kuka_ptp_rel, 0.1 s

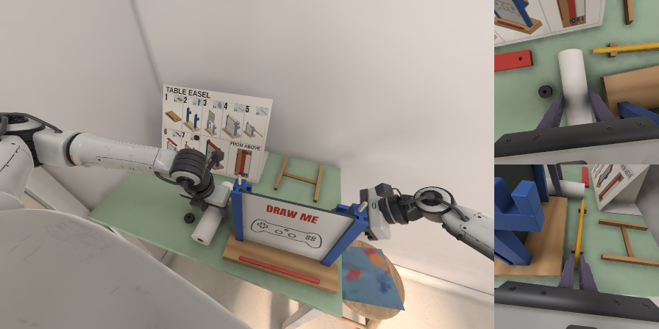R joints 69 30 -91 70 -58 53 -76, 511 -16 21, -9 70 -71, 99 12 0, 11. L joints 64 70 -88 130 -124 75 76, 370 283 23, 21 4 -98, 18 -98 0, 55. Torso joints 332. Base. Camera 141 40 544, 62 35 -70, 49 -87 0

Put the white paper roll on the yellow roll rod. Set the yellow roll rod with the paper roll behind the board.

R: PTP_REL {A1 0.40, A2 0.26, A3 0.01, A4 0.56, A5 -0.05, A6 0.10, A7 0.50}
R: GRIP(0.5)
L: PTP_REL {A1 0.53, A2 0.29, A3 0.47, A4 0.53, A5 0.79, A6 0.63, A7 -0.13}
L: GRIP(47.6)
